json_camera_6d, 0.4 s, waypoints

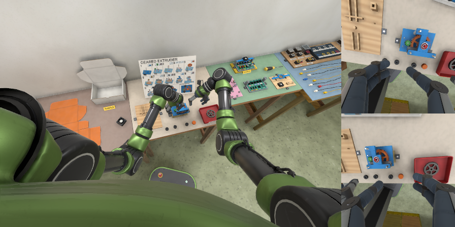R 167 -69 901, -12 46 88, 96 -19 23, 63, tips 0 -41 146, 12 39 147, -12 39 147. L 24 -22 895, -3 46 89, 95 -26 16, 34, tips 0 26 146, 12 -26 146, -12 -25 146. Base. Head 13 63. Camera 962, 0 -45 -89
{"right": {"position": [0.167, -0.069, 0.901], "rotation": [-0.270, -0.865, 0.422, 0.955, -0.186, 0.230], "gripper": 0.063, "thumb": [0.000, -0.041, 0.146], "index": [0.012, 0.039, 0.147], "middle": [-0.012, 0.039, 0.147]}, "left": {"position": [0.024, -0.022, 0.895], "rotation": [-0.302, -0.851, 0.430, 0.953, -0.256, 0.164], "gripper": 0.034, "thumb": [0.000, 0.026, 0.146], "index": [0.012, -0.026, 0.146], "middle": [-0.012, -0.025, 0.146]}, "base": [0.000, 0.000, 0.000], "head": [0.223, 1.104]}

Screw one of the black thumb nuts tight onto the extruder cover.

{"right": {"position": [0.118, 0.027, 0.926], "rotation": [-0.353, -0.841, 0.410, 0.935, -0.303, 0.184], "gripper": 0.038, "thumb": [0.000, -0.030, 0.145], "index": [0.012, 0.030, 0.147], "middle": [-0.012, 0.030, 0.147]}, "left": {"position": [-0.023, 0.060, 0.916], "rotation": [-0.362, -0.835, 0.415, 0.932, -0.313, 0.183], "gripper": 0.031, "thumb": [0.000, 0.024, 0.145], "index": [0.012, -0.024, 0.146], "middle": [-0.012, -0.023, 0.146]}, "base": [0.000, 0.000, 0.000], "head": [0.223, 1.104]}
